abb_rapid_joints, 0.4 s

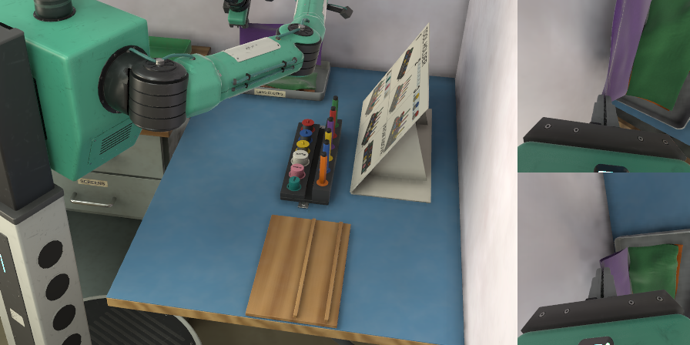R joints 81 7 -83 39 -104 50 -84, 906 -45 157, 53 27 -80, -71 -37 -60, 2. L joints 96 17 -113 72 63 -69 3, 807 143 157, 54 27 -80, -71 -36 -60, 2. Torso joints 640. Base. Camera -767 -1157 1158, 62 49 -60, 62 -78 0
T_ROB_R: MoveAbsJ [81.1,7.3,-82.8,39.4,-104.1,50.2,-83.9], vmax, fine, tool0;
T_ROB_R: g_MoveTo 2.1;
T_ROB_L: MoveAbsJ [95.5,17.3,-112.8,72.2,62.5,-68.7,2.8], vmax, fine, tool0;
T_ROB_L: g_MoveTo 2.0;
Set_torso [640.2];
Set_base [0.0,0.0,0.0];

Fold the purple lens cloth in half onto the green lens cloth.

T_ROB_R: MoveAbsJ [80.6,6.6,-82.5,38.0,-103.9,48.8,-84.8], vmax, fine, tool0;
T_ROB_R: g_MoveTo 3.0;
T_ROB_L: MoveAbsJ [95.1,17.2,-113.1,71.7,61.4,-68.0,3.3], vmax, fine, tool0;
T_ROB_L: g_MoveTo 3.0;
